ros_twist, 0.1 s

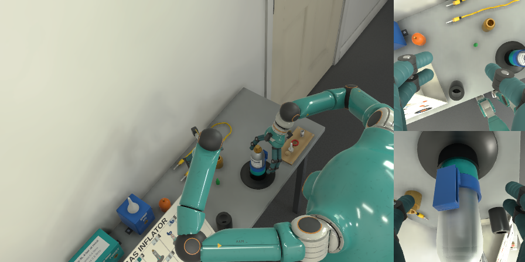R 416 -71 102, 20 46 -87, -92 38 -1, 109, tips 0 -64 146, 12 62 147, -12 62 147. L 498 162 323, 35 -16 -92, -42 -91 0, 62, tips 0 40 146, 12 -39 147, -12 -39 147. Base. Camera -132 773 1637, 44 -42 -80, -78 -61 -11

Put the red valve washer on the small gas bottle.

right_twist: {linear: {x: -0.020, y: -0.063, z: 0.064}, angular: {x: 0.00, y: 0.00, z: 0.00}}
right_gripper: {position: 0.092}
right_thumb: {thumb_x: 0.000, thumb_y: 0.013, thumb_z: -0.002}
right_index: {index_x: 0.000, index_y: -0.030, index_z: -0.001}
right_middle: {middle_x: 0.000, middle_y: -0.040, middle_z: -0.001}
left_twist: {linear: {x: 0.000, y: 0.000, z: 0.000}, angular: {x: 0.00, y: 0.00, z: 0.00}}
left_gripper: {position: 0.063}
left_thumb: {thumb_x: 0.000, thumb_y: 0.000, thumb_z: 0.000}
left_index: {index_x: 0.000, index_y: 0.000, index_z: 0.000}
left_middle: {middle_x: 0.000, middle_y: 0.000, middle_z: 0.000}
cmd_vel: {linear: {x: 0.000, y: 0.000}, angular: {z: 0.00}}
